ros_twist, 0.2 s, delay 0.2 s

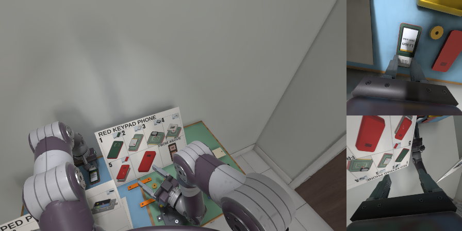R 339 105 186, 59 81 0, -81 59 1, 75. L 467 434 26, 1 -1 -100, -43 90 -1, 33. Base. Camera 25 3 831, 72 0 -69, 0 -100 0

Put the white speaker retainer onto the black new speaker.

right_twist: {linear: {x: 0.000, y: 0.000, z: 0.000}, angular: {x: 0.00, y: 0.00, z: 0.00}}
right_gripper: {position: 0.075}
left_twist: {linear: {x: -0.002, y: -0.001, z: -0.019}, angular: {x: 0.00, y: 0.00, z: 0.00}}
left_gripper: {position: 0.024}
cmd_vel: {linear: {x: 0.000, y: 0.000}, angular: {z: 0.00}}
